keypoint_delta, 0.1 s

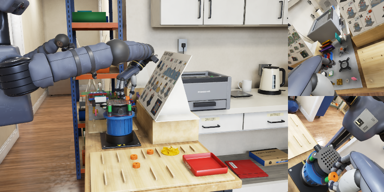R -80 253 1239, -5 100 -1, -85 -5 -53, 18, tips 16 29 125, 24 62 125, 6 62 125, -10 43 56, -22 42 50. L -320 206 1515, 0 100 0, -85 0 -53, 96, tips 15 12 123, 21 -106 124, 4 -106 125, -13 -107 122, -28 -104 102. Base. Camera 446, 0 20 98, 100 1 0

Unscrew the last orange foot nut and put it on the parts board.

R497499502488499492523501497t500512497i499493498m500496498r500500500l501499501 L499500501500500499500499499 B500500500
